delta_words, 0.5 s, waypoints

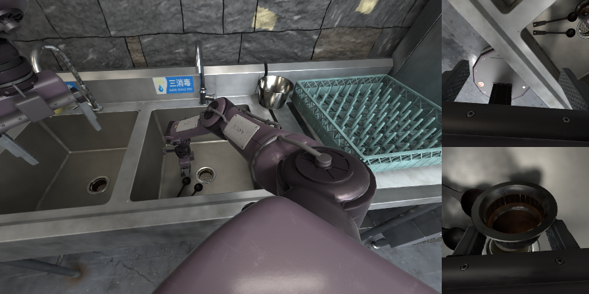R -172 754 527, -1 100 1, -18 -1 98, 65. L -316 259 251, 0 100 0, 63 0 78, 110. Camera 810, 0 75 67, 100 0 0

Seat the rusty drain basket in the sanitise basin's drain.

R left 1 up 6 away 11 tipaway 5 cw 9 tipleft 11 close 17 L right 1 tipaway 0
